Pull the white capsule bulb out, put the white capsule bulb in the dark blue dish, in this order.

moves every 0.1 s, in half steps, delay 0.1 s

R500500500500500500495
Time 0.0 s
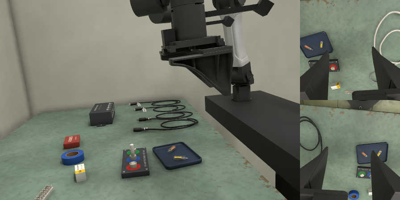C512 R537523429500600499507499400075 L530524368500600501506501400075

R492508499500496503500 L501500492
R475522497501492507491 L502500480
R460536491498486514500 L503500462
R448544485496482518491 L504498444
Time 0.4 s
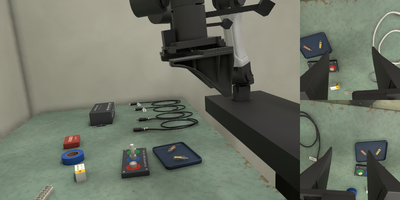C512 R533526428494600497512498401061 L530524364501600501506501400075

R438546482494478522500 L505496431
R435548482492476526490 L505496428
R437548483492476526500 L505498438
R438548482491476525491 L504498454
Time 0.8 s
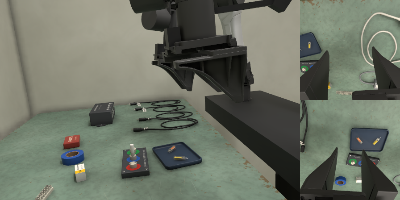C512 R521534424479597489528495404042 L531524351500600501506501400075

R438544479491478525500 L502498470
R441544480491478525500 L502498486
R444546477491476525500
R444548477493476523500
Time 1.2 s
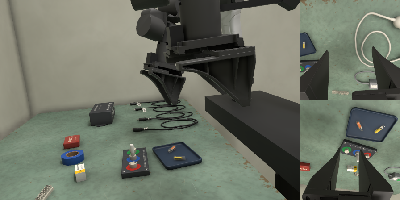C512 R509541419464591477543494410033 L531524348501600501506501400075

R446550476493476523500
R448550475490476523500
R454546477492478522500
R461542479493480518500
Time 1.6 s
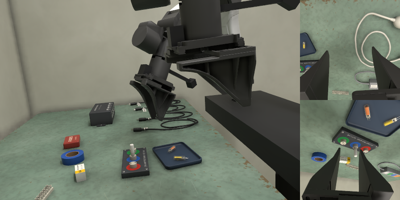C512 R499549413454582465557497418033 L532524348501600501506501400075

R471536482495484514500
R479532486496490508500
R489524493498494504500
R496518498
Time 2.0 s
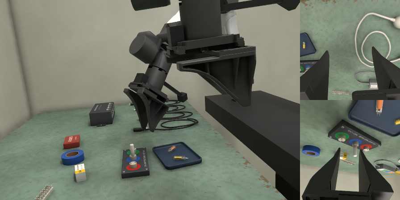C512 R494553410450576459563500423033 L532524348501600501506501400075

R500514503
hold
hold
R494508489
R484504467503500500500
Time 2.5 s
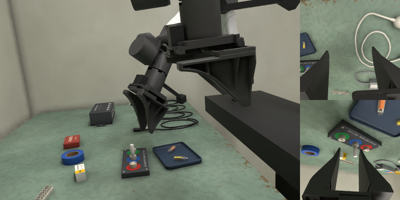C512 R494553410450576459564500423033 L532524348501600501507501400075

R471506449
R465514441501500502500
R466522446501500502500
R469526460500502503488
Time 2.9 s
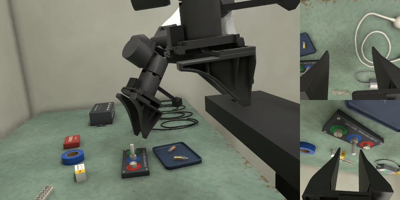C512 R488555401449576459564501423033 L532524348501600501506501400075

R476526473
R484524482501500502500
R487518487
hold
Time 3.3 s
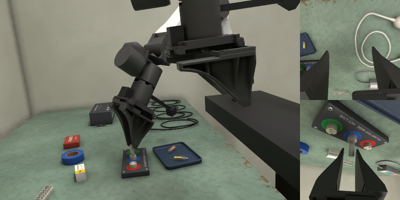C512 R484559396448575459563502423021 L532524348501600501506501400075

hold
hold
R496502495501500502497
hold
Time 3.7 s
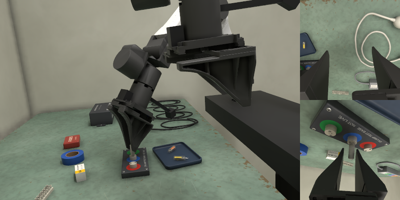C512 R484559396448575459563502423020 L532524348501600501507501400075

R496504495500500500497
hold
R499504496500500500497
hold
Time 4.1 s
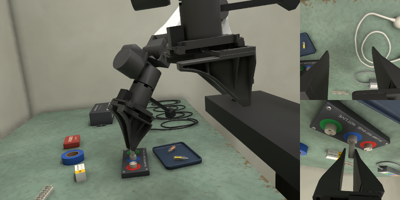C512 R484559396448575459563502423012 L532524348501600501507501400075

R496504498501500502497
hold
R494498499501502502497
R488474494496502505500
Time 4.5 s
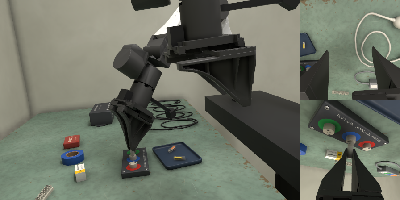C512 R484559396448575459564502423009 L532524348501600501507501400075

R481452492492502509500
R482438486
R483430488
R485424491
R491424495493502508500
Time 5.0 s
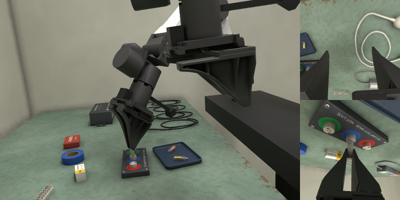C512 R483556396449576459563502423009 L532524348501600501506501400075

R492434499496502505500
R498454501500500500500
hold
hold
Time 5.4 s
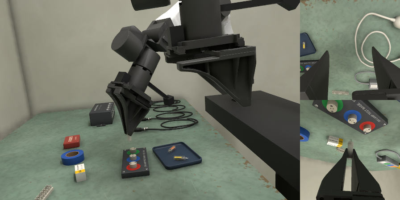C512 R483547396448574459563501423009 L532524348501600501507501400075

hold
R498488501501502502500
R510490503507502492500
R522492506512504483500
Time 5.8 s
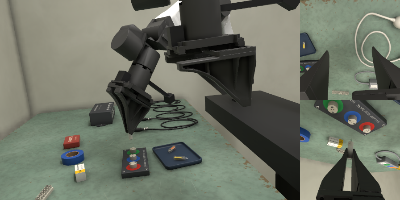C512 R484548396449576460563502423009 L532524348501600501507501400075

R538494506516504478500
R551502506520504474500
R560510512524504469500
R558512513524504469500
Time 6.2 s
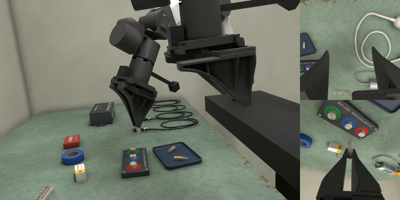C512 R492546398460586469562501421009 L532524348501600501507501400075

R558514516522504470500
R558512513522504470500
R557516509521504468500
R555520506521504468500
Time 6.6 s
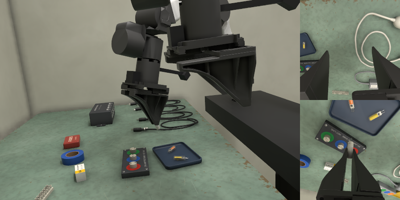C512 R503548401479596484560500420009 L532524348501600501507501400075

R551530506522504470500
R548536506522504470500
R541540507521504471500
R532540506519504475500
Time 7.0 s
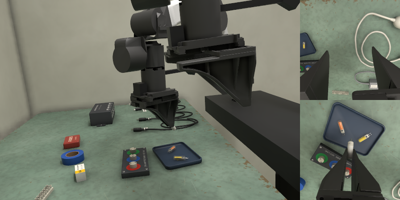C512 R512553403498600498558500419009 L532524348501600501507501400075

R522536503515504481500
R516530501511502484500
R510518500
R509510498504500495500
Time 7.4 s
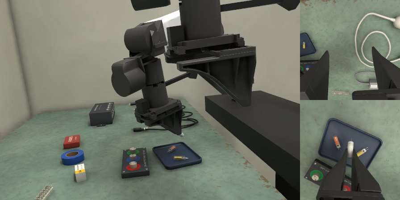C512 R516558404509599507557501418009 L532524348501600501507501400075

hold
hold
R499524498502496493500
R496540498505490491500
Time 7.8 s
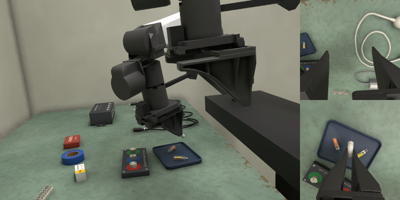C512 R516558404509599508557501418009 L532524348501600501507501400075

R498550497507488489500
R498544501505490491500
R502532499504492492500
R503522500502494493500
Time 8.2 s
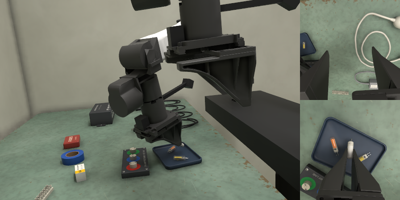C512 R515566403514598511562500422009 L532524348501600501507501400075

R501516502504496495500
hold
hold
hold
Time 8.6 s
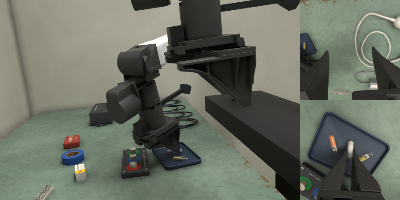C512 R513568401512599510564500423009 L532524348501600501507501400075

hold
R517506515508500491513
hold
hold
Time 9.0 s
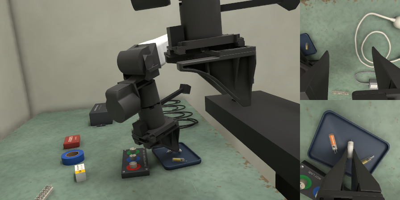C512 R513568401512599509563499423022 L532524348501600501507501400075

hold
R515498513506500495500
R510478513503500500500
R503450508499500508500
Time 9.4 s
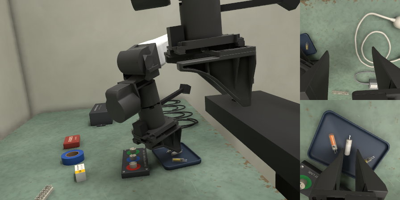C512 R513568402513599510564500423022 L532524348501600501507501400075

R499420498491500517500
R495400494486502521540
R499394498484502522540
R500402500485500519540
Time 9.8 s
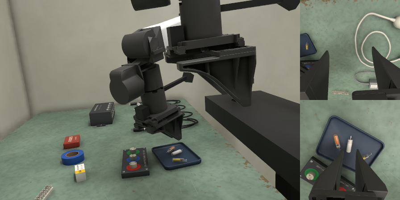C512 R514554403504600506563502422039 L532524348501600501507501400075

R498416501488500517525
R495434496491500515500
R498460497495500509500
hold
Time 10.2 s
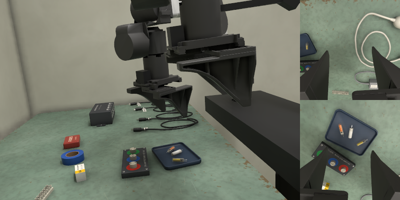C512 R513541403495600500563503422075 L532524348501600501507501400075

hold
hold
hold
hold
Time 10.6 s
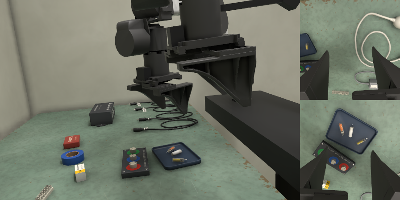C512 R513541403495600499563503422075 L532524348501600501507501400075

hold
hold
hold
hold
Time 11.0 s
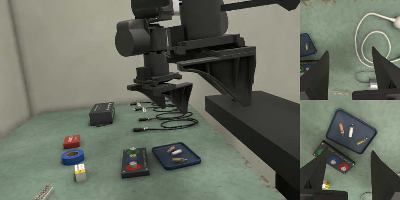C512 R513541403495600499563503422075 L532524348501600501507501400075

done
